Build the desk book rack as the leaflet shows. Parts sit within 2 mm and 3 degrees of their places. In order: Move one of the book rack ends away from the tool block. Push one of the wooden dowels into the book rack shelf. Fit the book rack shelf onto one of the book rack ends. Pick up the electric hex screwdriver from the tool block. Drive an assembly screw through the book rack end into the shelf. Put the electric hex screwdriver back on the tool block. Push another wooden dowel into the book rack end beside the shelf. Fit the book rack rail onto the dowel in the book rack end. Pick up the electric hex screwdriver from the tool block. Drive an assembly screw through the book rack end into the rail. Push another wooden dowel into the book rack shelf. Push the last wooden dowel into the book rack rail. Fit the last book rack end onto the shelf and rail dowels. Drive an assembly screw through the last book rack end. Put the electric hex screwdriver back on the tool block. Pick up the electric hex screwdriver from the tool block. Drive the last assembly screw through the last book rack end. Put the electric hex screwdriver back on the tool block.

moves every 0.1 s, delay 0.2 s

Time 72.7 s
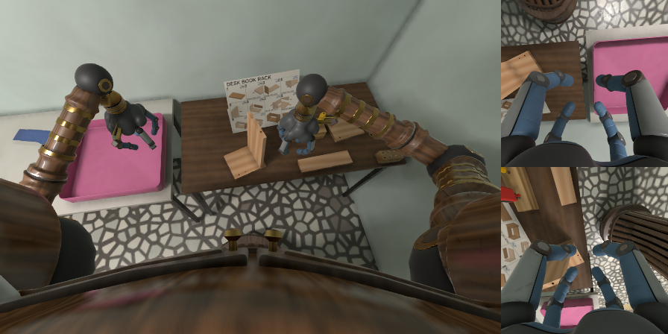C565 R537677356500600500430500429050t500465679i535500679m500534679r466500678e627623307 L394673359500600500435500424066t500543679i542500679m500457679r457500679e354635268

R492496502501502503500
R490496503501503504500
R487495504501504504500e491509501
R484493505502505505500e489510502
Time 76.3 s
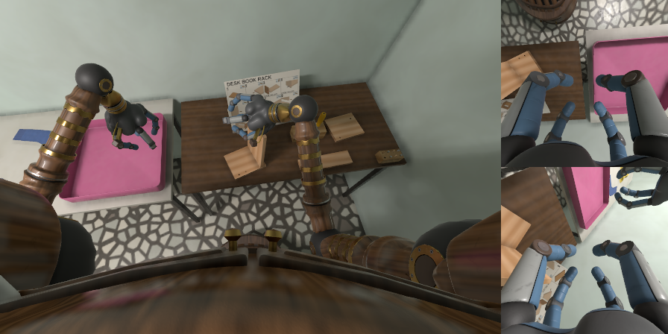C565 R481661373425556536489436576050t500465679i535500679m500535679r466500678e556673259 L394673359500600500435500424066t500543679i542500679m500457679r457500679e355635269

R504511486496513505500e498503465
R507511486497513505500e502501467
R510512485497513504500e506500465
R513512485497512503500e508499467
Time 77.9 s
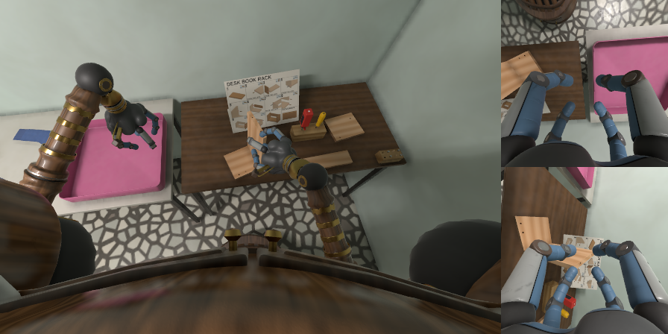C565 R507674355451550571545445570050t500465679i535500679m500535679r466500678e576667210 L394673360500600500435500424066t500543679i542500679m500457679r457500679e355635269

R518496494503504500500e518493490
R516495495503504499500e517493492
R515494496503503499500e517493494
R514493496503502499500e516493495
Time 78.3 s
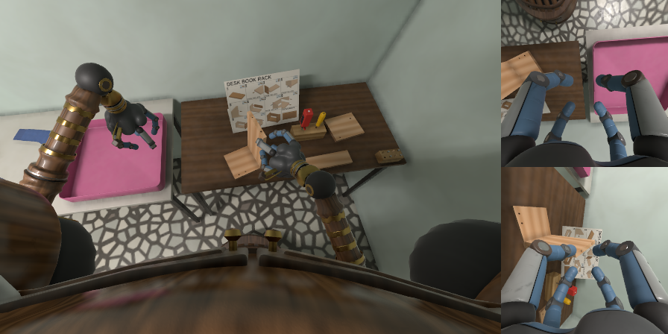C565 R515672352456548576549441565050t500465679i535500679m500535679r466500678e585664206 L394673360500600500435500424066t500543679i542500679m500457679r457500679e355635269

R512494496503502500500e514494495
R510494497503502500500e512495496
R509494497503501499500e511495498
R508494498e510495498
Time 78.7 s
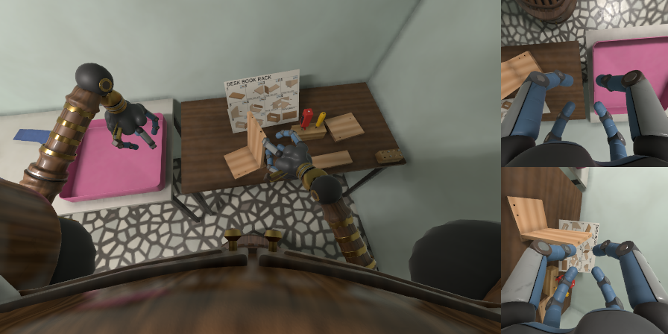C565 R520669351459545579550439561050t500465679i535500679m500535679r466500678e591661203 L394673360500600500435500424066t500543679i542500679m500457679r457500679e355635269

R507496498502501500500e508496499
R506496498
R504497498
R503498498501500500500
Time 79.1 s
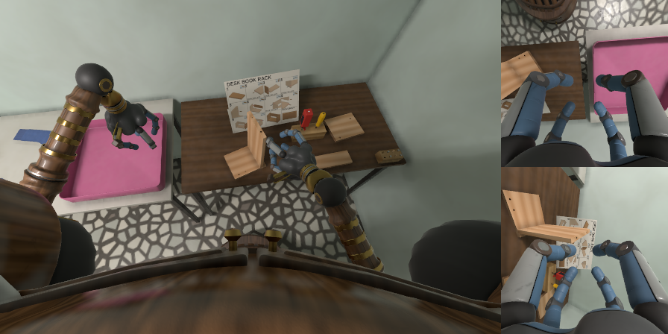C565 R522667351460543581550436559050t500465679i535500679m500535679r466500678e595659202 L394673360500600500435500424066t500543679i542500679m500457679r457500679e355635269

hold
hold
R501499499
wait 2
B502499497
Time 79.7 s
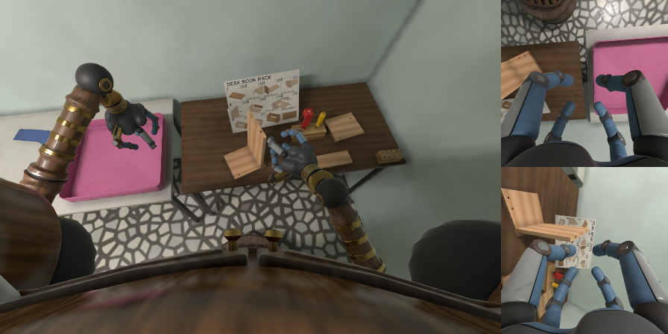C565 R523667351460542581550436558050t500465679i535500679m500535679r466500678e596659202 L394673360500600500435500424066t500543679i542500679m500457679r457500679e355635269

B506494489
B512487477
B519481464
B525475453
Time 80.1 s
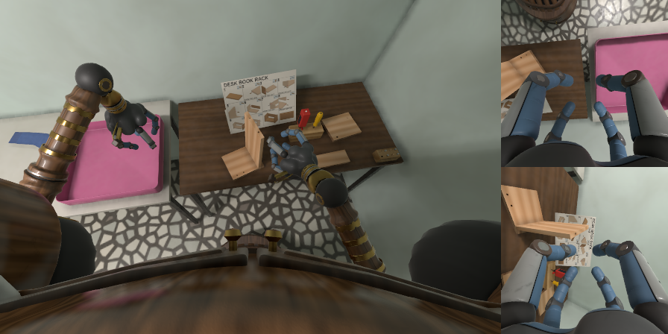C564 R524666352460542581550436558050t500465679i535500679m500535679r466500678e597659204 L395673361501600501435501424066t500543679i542500679m500457679r457500679e355635268

B530469445
B534465438
B536462431
B537460427
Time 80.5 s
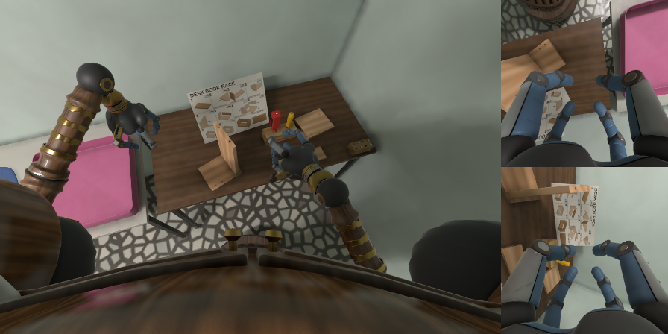C565 R524667351460542581550436558050t500465679i535500679m500535679r466500678e596659202 L395673360500600500435500424066t500543679i542500679m500457679r457500679e356635270

B538459425
B538459426
B537461428
B535463433
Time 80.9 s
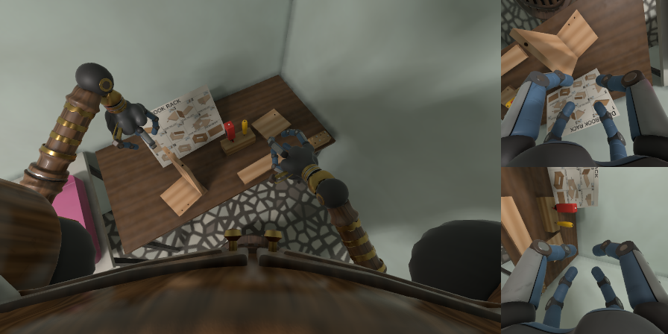C565 R523667351460542581550436558050t500465679i535500679m500535679r466500678e596658201 L394673360500600500435500424066t500543679i542500679m500457679r457500679e355635269

B532467439
B528472448
B522477457
B516483468
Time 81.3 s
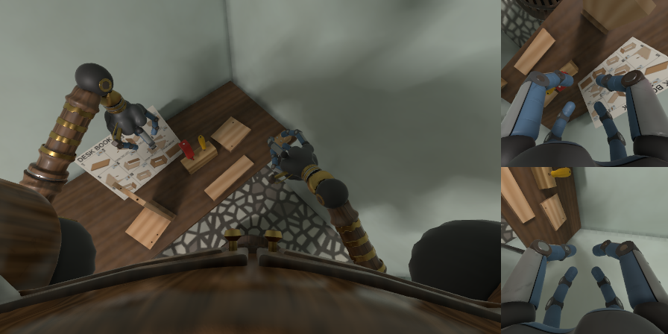C565 R522667350460542581550436558050t500465679i535500679m500535679r466500678e595658200 L393673359500600500435500424066t500543679i542500679m500457679r457500679e354635268

B510490480
B505496492
hold
hold
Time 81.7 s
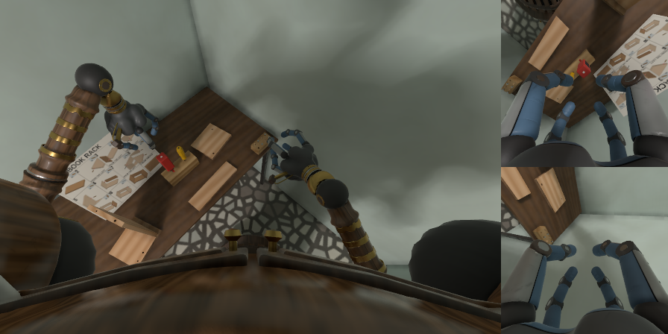C565 R522667350459542581550436558050t500465679i535500679m500535679r466500678e595658200 L393672359499600500435499424066t500543679i542500679m500457679r457500679e353635268

hold
hold
hold
hold
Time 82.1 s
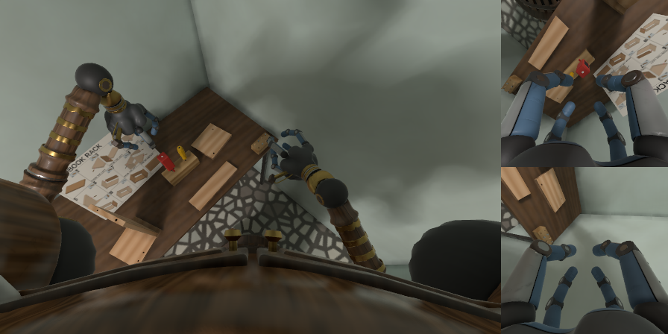C565 R523666351460542581550436558050t500465679i535500679m500535679r466500678e596659202 L394673360500600500435500424066t500543679i542500679m500457679r457500679e355635270

hold
hold
R503507500501499501500 L501505499e494494500
R506517503501499502500 L501513500e488487498
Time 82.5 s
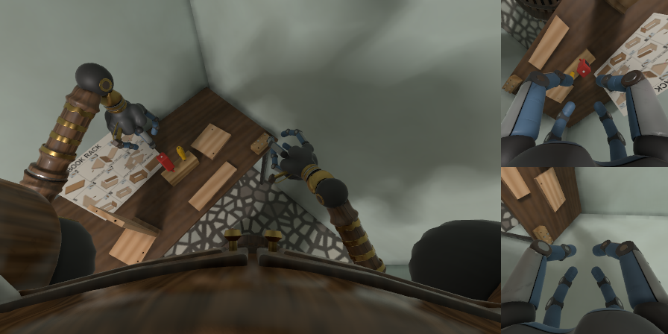C565 R523667351460542581550436558050t500465679i535500679m500535679r466500678e595659202 L394673360500600500435500424066t500543679i542500679m500457679r457500679e354635269

R508530507503498504500 L501523500e485483497
R508540509504498506500 L502531500501501500500e484480497
R507548509506500508500 L502538501501501500500e489487497
R502552507509502508500 L502541501e500501497
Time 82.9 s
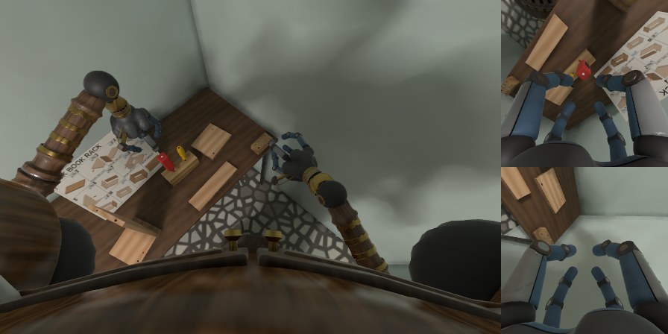C565 R525679354455537582552437557050t500465679i535500679m500535679r466500678e601657202 L394683361500600500434500425066t500543679i542500679m500457679r457500679e349628268

R496554504510504507500 L501539500e507510496
R491553501511505506500 L501534500
R489553498511505504500 L501525499500501500500
R489553496511504503500 L501516499
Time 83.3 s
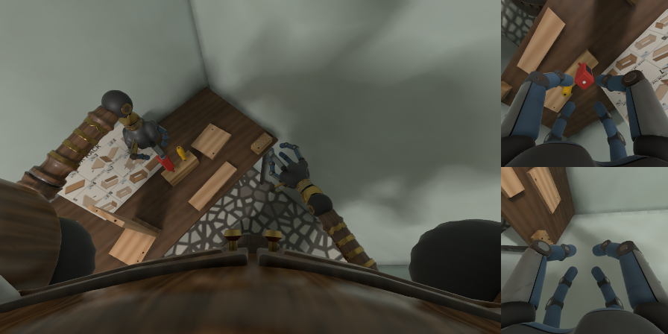C565 R523705357457517589563435543050t500465679i535500679m500535679r466500678e597659205 L394702361500600500434500425066t500543679i542500679m500457679r457500679e350630267

R492553496509503502500 L501507500
R495552496508501501500
R498550496506498500500
R501546497504497499500
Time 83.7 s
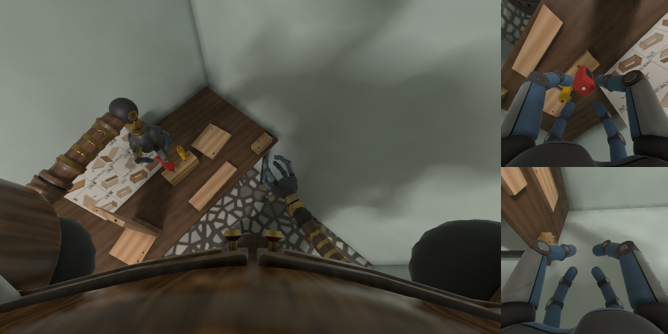C565 R520725356460504592566432532050t500465679i535500679m500535679r466500678e588666214 L395705362500600500433500426066t500543679i542500679m500457679r457500679e351632267

R502535498502498499500
R501522498501499499500
R501510498500499499500
hold
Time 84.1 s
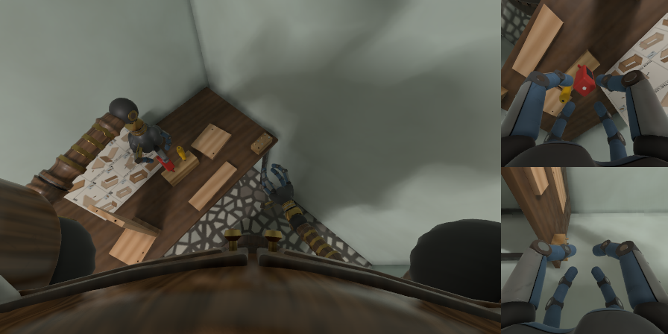C565 R520741355457499590564430530050t500465679i535500679m500535679r466500678e584669224 L394705361500600500433500425066t500543679i542500679m500457679r457500679e351632266

R502500499
hold
L501500499
L502505499
L502513500
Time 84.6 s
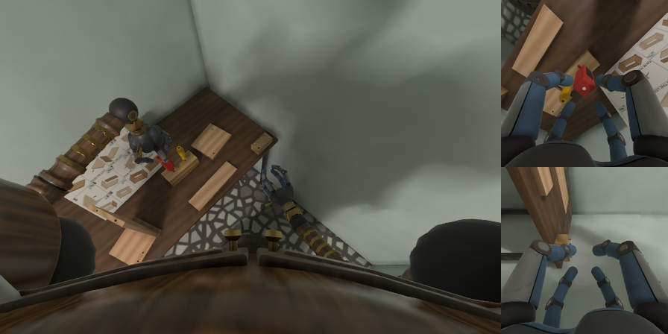C565 R520741355456500590564429531050t500465679i535500679m500535679r466500678e584669224 L395705361500600500433500425066t500543679i542500679m500457679r457500679e351632267

L502521500
L501528499
L501531499
L501530499
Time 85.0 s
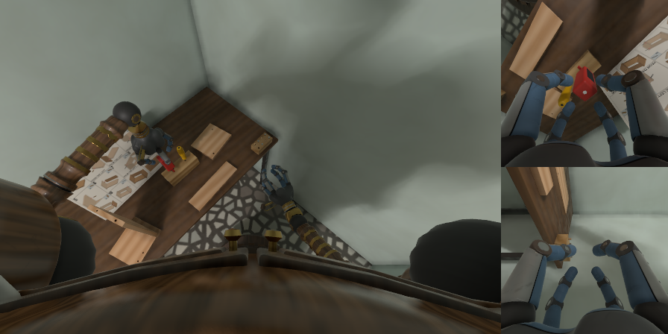C565 R520741355456500590564429531050t500465679i535500679m500535679r466500678e584669224 L395713362500600500433500426066t500543679i542500679m500457679r457500679e354635267

L501523499
L501515499
L501507498
hold
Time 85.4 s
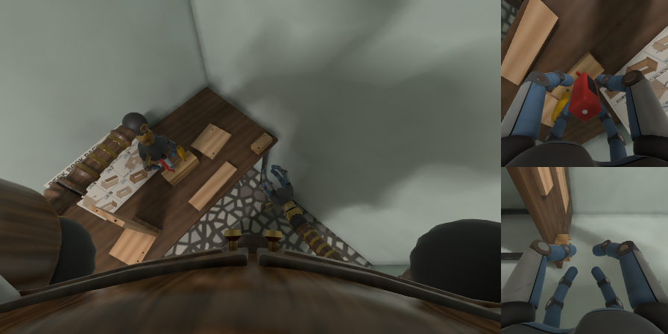C565 R520741355456500590564429531050t500465679i535500679m500535679r466500678e584669224 L395726362500600500433500425066t500543679i542500679m500457679r457500679e357638266

hold
Lt500496500i497500500m500503500r503500500
Lt500494500i495500500m500505500r505500500
Lt500494500i495500500m500506500r506500500
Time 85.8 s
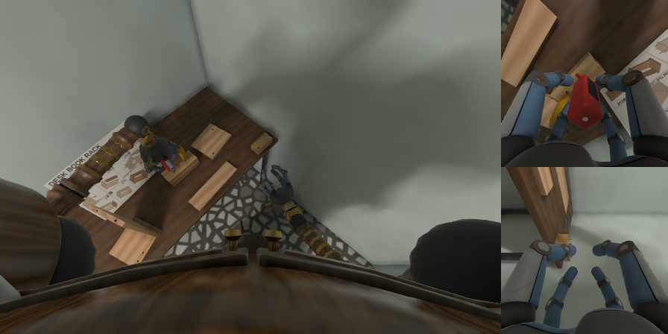C565 R520741355456500590564429531050t500465679i535500679m500535679r466500678e584669224 L395726361500600500433500426064t500542679i542500679m500458679r458500679e357639266

Lt500494500i495500500m500506500r506500500
Lt500494500i495500500m500506500r506500500
Lt500494500i495500500m500506500r506500500
Lt500494500i495500500m500506500r506500500
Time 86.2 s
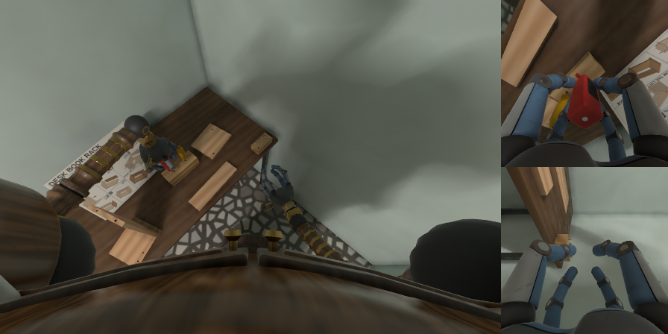C565 R520741355456500590564429531050t500465679i535500679m500535679r466500678e584669224 L395726361500600500433500425049t500534679i536500679m500465679r465500679e357639266

Lt500494500i494500500m500506500r506500500
Lt500494500i494500500m500506500r506500500
Lt500499499i494500500m500501499r501500499
Lt500497498i498500499m500503498r503500498
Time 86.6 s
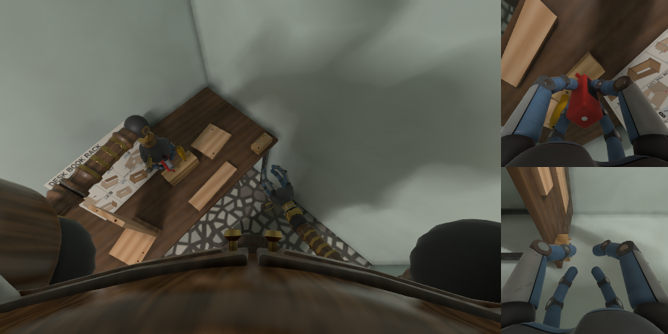C565 R520741355456500590564429531050t500465679i535500679m500535679r466500678e584669224 L395726362500600500433500425038t500528680i529500679m500470680r470500680e357639266

Lt500483492i481500490m500522489r522500489
Lt500471484i465500477m500539476r539500476
Lt500472484i464500477m500539476r539501476
hold
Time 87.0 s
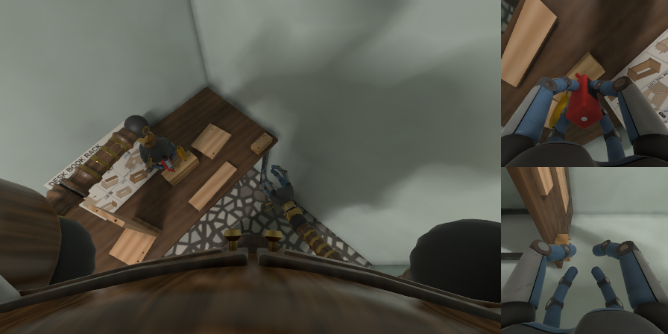C565 R520741355456500590564429531050t500465679i535500679m500535679r466500678e584669224 L395727361500600500433500425035t500526679i527500678m500471679r472499679e357639266

Lr537501477
Lm499538476
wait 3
L501498500
L501497500
hold
hold
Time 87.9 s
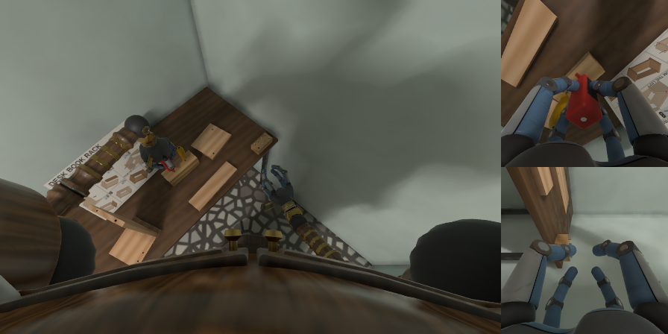C565 R520741355456500590564429531050t500465679i535500679m500535679r466500678e584669224 L395726362500600500433500425035t500526679i527500678m501471679r472499679e357639266

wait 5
Li465499477m498538476r537502477
hold
hold
hold
hold
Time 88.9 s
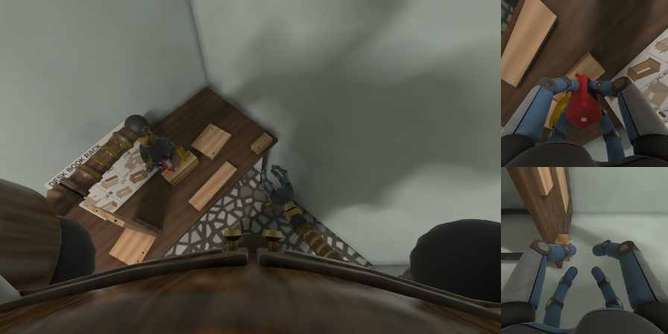C565 R520741355456500590564429531050t500465679i535500679m500535679r466500678e584669224 L395726362500600500433500425035t500526679i527500678m500471679r472499679e357639266

hold
L501489499
L501480499
L501473499t500470482i461500474m498543472r541502473
L502469499t500467479i457500469m498546467r545501468e491490503
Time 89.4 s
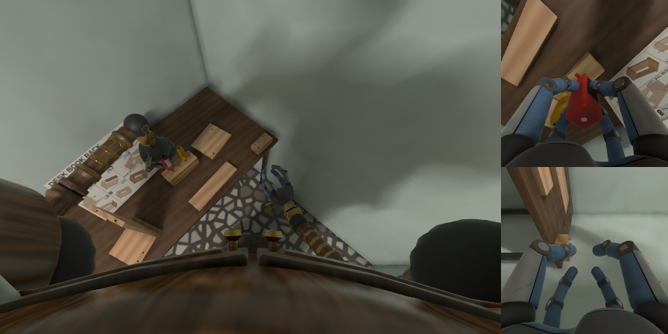C565 R520741355456500590564429531050t500465679i535500679m500535679r466500678e584669224 L395722362500600500433500426035t500526679i527500678m500471679r472499679e356638266

L502467499t500464475i454500464m499550462r549501463e491489503
L503468498t500464476i454500465m499550463e493490503
L512472492499501500500e495493503
L523476487499503501500
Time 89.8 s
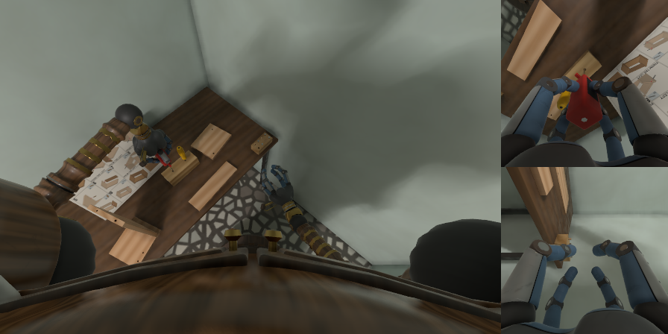C565 R520742355456500590564429531050t500465679i535500679m500535679r466500678e584669224 L396709361500600500433500426034t500526679i526499678m500472679r472499679e353633267

L537481484499505502500
L547485485499506502500
L552488493499506502500
L553490502500505501500
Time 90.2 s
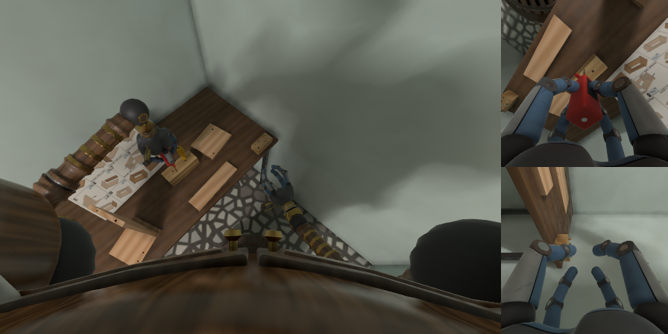C565 R520741355456500590564429531050t500465679i535500679m500535679r466500678e584669224 L410701356497600499429498430034t500526679i526499678m500472679r472499679e354634270

L552493511501503501500
L551495517502502501500
L549496522502502500500
L547497525502502499500e528502541
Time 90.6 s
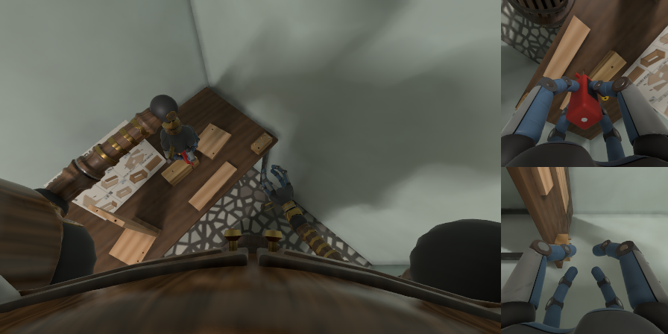C565 R520741355456500590564429531050t500465679i535500679m500535679r466500678e584669224 L433698360495600500425496434034t500526679i526499678m500472679r472499679e363637286

L545498528503501499500e529500540
L544499530e532500537
L544500530503499499500e534498535
L543501530503499499500e533496534
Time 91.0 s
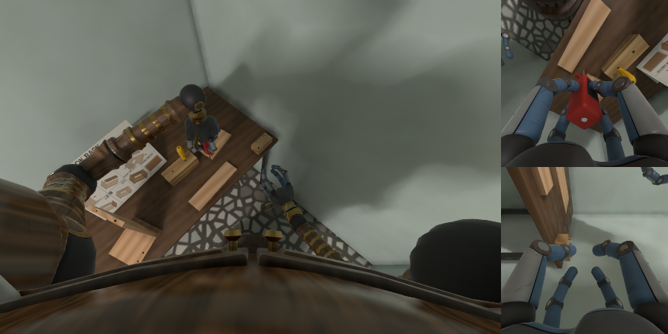C565 R520741355456500590564429531050t500465679i535500679m500535679r466500678e584669224 L453698373496600503424498435034t500526679i526499678m500472679r472499679e377638304

L543502530503498499500e535495533
L543503530503498499500e536494531
L544503530502498498500e538493530
L544504528501497498500e540492529
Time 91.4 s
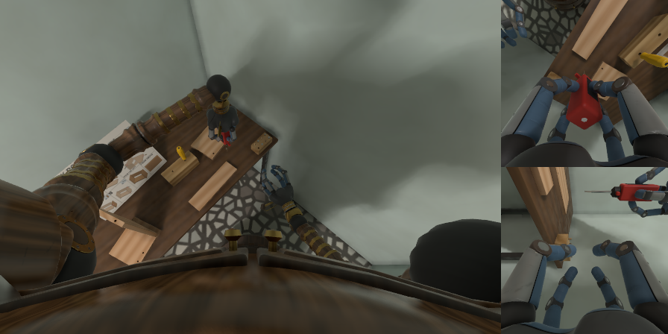C565 R520742355456500590564429531050t500465679i535500679m500535679r466500678e584669224 L472700386496600505426500433034t500526679i526499678m500472679r472499679e393636319

L545505526501497498500e542490527
L546505525501497498500e544489524
L547505522500496498500e547488522
L547507517498495498500e548488519
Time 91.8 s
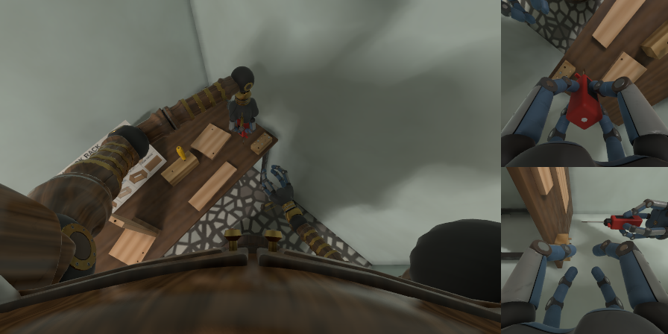C565 R519741355456500590564429531050t500465679i535500679m500535679r466500678e583669223 L493703398498600504429501430034t500526679i526499678m500472679r472499679e412632331

L540508513498496498500e543490514
L531509508499497498500e535492509
L517511504
L505511502501499499500
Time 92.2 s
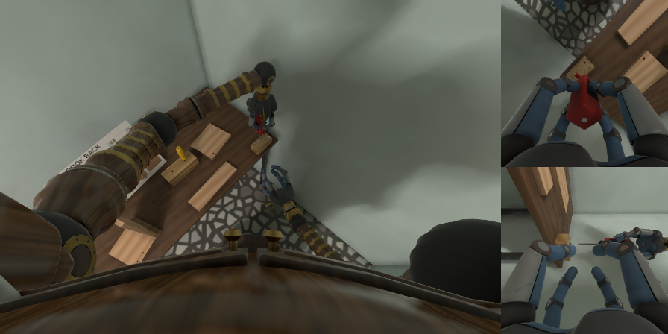C565 R519742354456500590564430531050t500465679i535500679m500535679r466500678e583669223 L511707404499600499433499426034t500526679i526499678m500472679r472499679e431627337

L499507501
hold
hold
hold
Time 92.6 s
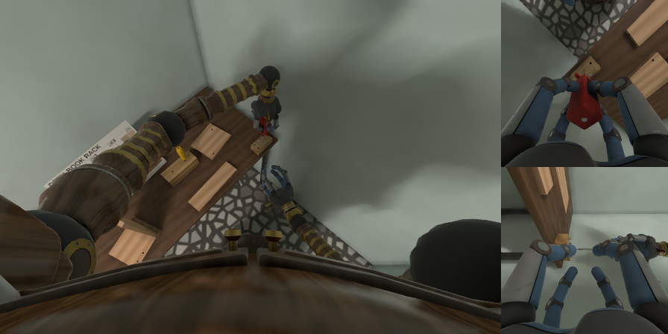C565 R519742355456500590564429531050t500465679i535500679m500535679r466500678e583669224 L513711405500600500434500425034t500526679i526499678m500472679r472499679e434628337

hold
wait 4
L497498499
hold
hold
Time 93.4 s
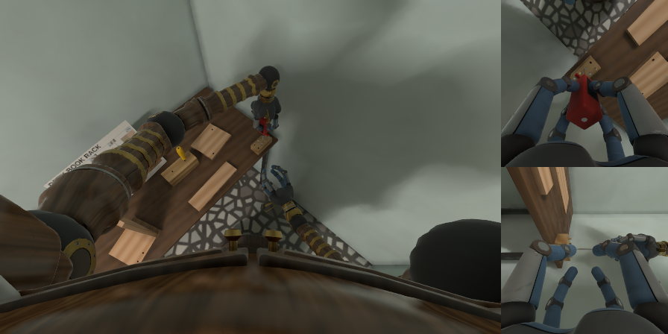C565 R519742355456500590564430531050t500465679i535500679m500535679r466500678e583669224 L513711405500600500434500425034t500526679i526499678m500472679r472499679e434628337

hold
L499502498
L498504498501500501500
L498505498502500501500
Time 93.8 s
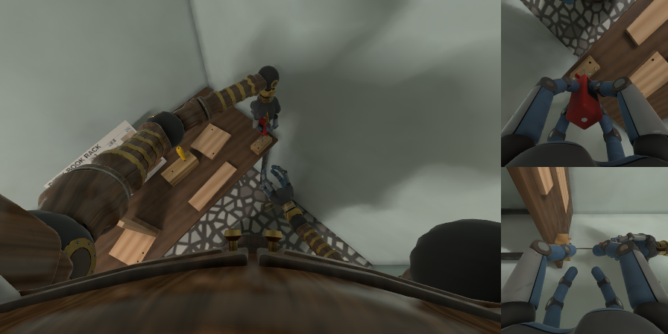C565 R519742355456500590564430531050t500465679i535500679m500535679r466500678e583669224 L512712405500600500434500425034t500526679i526499678m500472679r472499679e434628337

L499503498
L499502498
L499502499
L499502499
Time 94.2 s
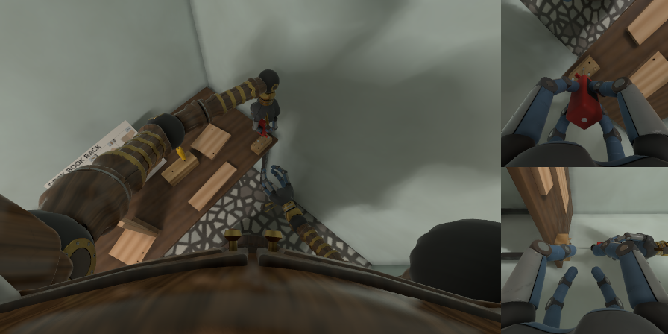C565 R519742355456500590564430531050t500465679i535500679m500535679r466500678e583669224 L512714405499600502434501425034t500526679i526499678m500472679r472499679e434629336

L499503499
hold
hold
Lt499465476i454502465m499550462r549500463
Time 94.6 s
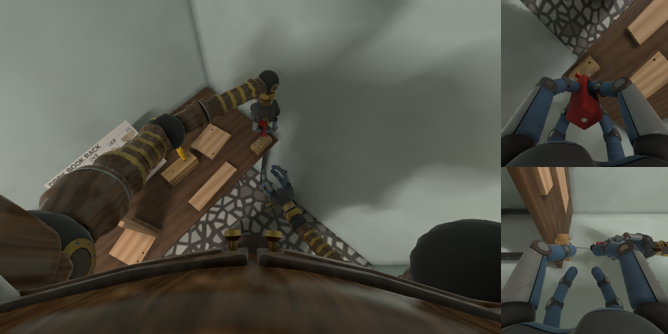C565 R519742355456500590564429531050t500465679i535500679m500535679r466500678e583669224 L512715405499600502434501425034t500526679i526499678m500472679r472499679e434629336

hold
hold
L499501498
hold
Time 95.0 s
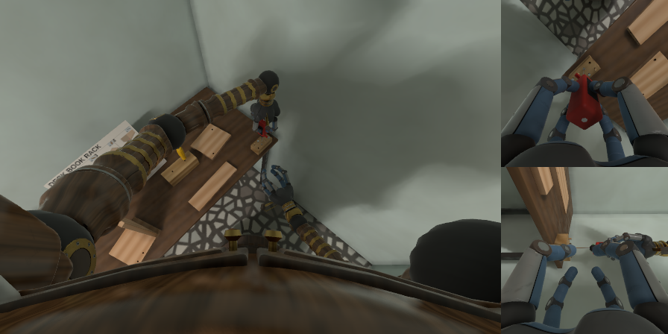C565 R519742355456500590564430531050t500465679i535500679m500535679r466500678e583669224 L512715405499600502434501425034t500526679i526500678m500472679r472499679e434629336

L498500499
L498499499
hold
L499498500
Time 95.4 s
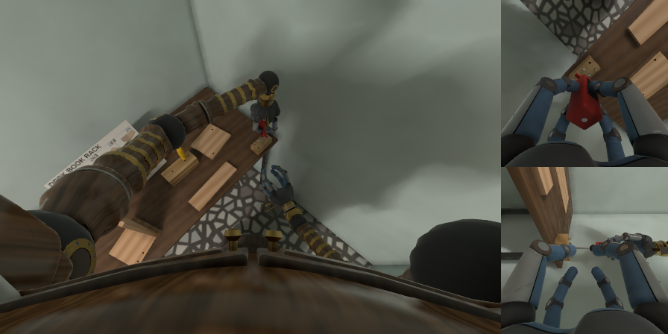C565 R519742355456500590564430531050t500465679i535500679m500535679r466500678e583669224 L512715405499600502434501425034t500526679i526500678m500472679r472499679e434630336

L500498501
L500498499
L501497497
hold
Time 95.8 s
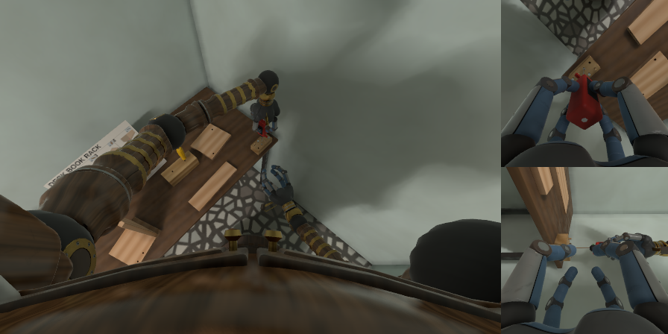C565 R519742355456500590564430531050t500465679i535500679m500535679r466500678e583669224 L512715405499600502434501425034t500526679i526500678m500472679r472499679e434629336

L500499498
L499501499
L499501499
L498502499
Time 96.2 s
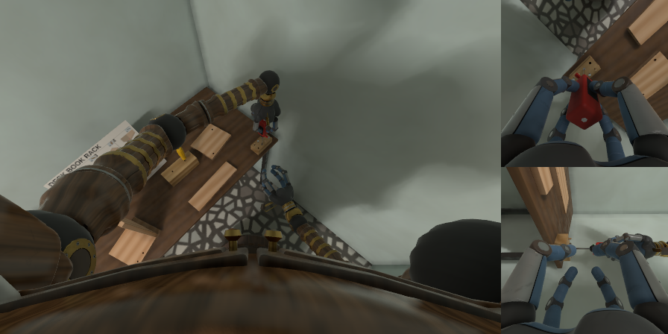C565 R519742355456500590564430531050t500465679i535500679m500535679r466500678e583669224 L512715405499600502434501425034t500526679i526500678m500472679r472499679e435629336

Lt499465477
L498501498
L498500498
L497500498
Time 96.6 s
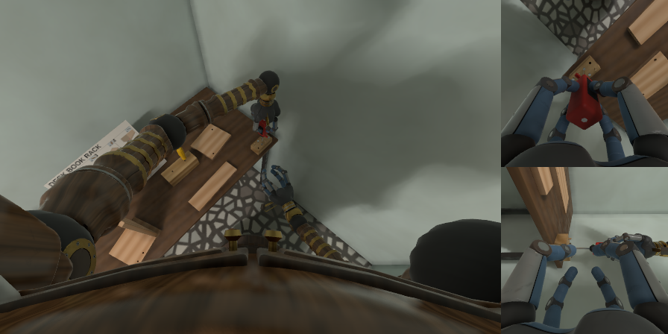C565 R519742355456500590564430531050t500465679i535500679m500535679r466500678e583669224 L512715405499600502434501425034t500526679i526500678m500472679r472499679e434630336

L497499498
hold
L498498499
L498497500
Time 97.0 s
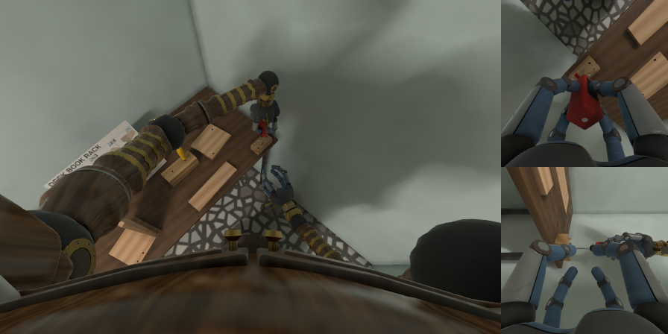C565 R519742355456500590564430531050t500465679i535500679m500535679r466500678e583669224 L512715405500600502434501425034t500526679i526500678m500472679r472499679e433630335

L499498501
L499499500
L499501499
hold
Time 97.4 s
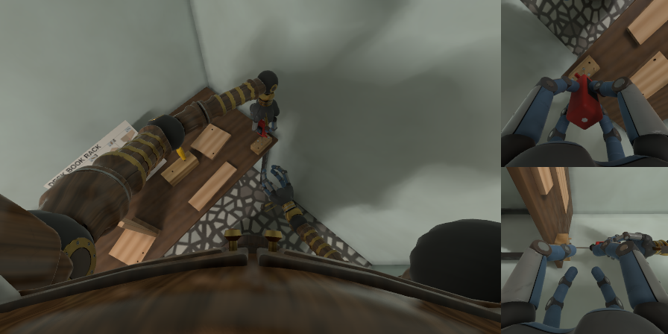C565 R519742355456500590564430531050t500465679i535500679m500535679r466500678e583669224 L511715405500600502434501425034t500526679i526500678m500472679r472499679e434630336

L499501499t499465477i455501466
L499501499t499465477
L500500499t499465477
L500500500t499465477
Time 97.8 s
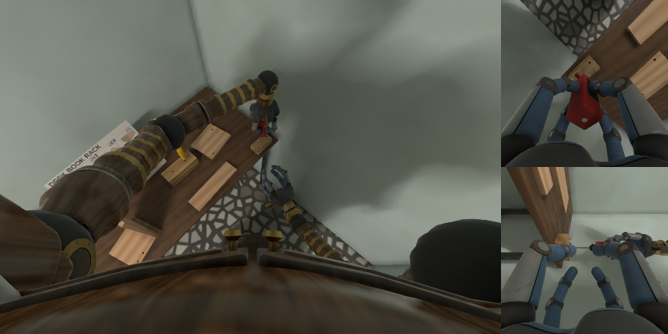C565 R519742355456500590564430531050t500465679i535500679m500535679r466500678e583669224 L511715405500600502434501425034t500526679i526499678m500472679r472499679e434630336

L499499500t499465477
L500498500t499465477r550500462
L501499499t499465477
L500498498t499465477
